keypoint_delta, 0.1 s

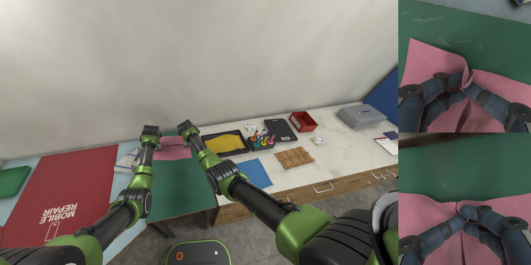R -78 810 591, 0 100 -4, 15 -4 -99, 0, tips 0 -8 141, 12 3 144, -12 4 144. L -264 811 562, 1 100 -3, -30 4 95, 0, tips 0 8 142, 12 -8 144, -12 -5 144. Base. Camera 1681, 0 76 65, 100 0 0

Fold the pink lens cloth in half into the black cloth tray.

R500497499501499500501499500t500508496i500492496m500492496 L501496499t500489496i500507497m500511496 B500500500
